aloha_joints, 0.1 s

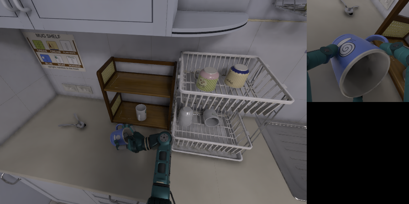R joints 9 17 88 80 -104 33, 552 149 96, 58 72 -38, 75 -66 -10, 82, tips 0 -45 152, 43 25 152, -47 27 152. Torso joints 672. Base. Head -1 41. Camera 115 -2 725, 75 -2 -66, -2 -100 0
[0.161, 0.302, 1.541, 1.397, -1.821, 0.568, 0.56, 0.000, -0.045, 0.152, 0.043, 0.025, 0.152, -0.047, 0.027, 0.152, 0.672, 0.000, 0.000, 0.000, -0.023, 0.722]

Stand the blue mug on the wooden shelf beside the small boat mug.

[0.124, 0.350, 1.516, 1.212, -1.911, 0.172, 0.46, 0.000, -0.017, 0.144, 0.005, 0.008, 0.140, -0.006, 0.003, 0.138, 0.672, 0.000, 0.000, 0.000, -0.022, 0.722]
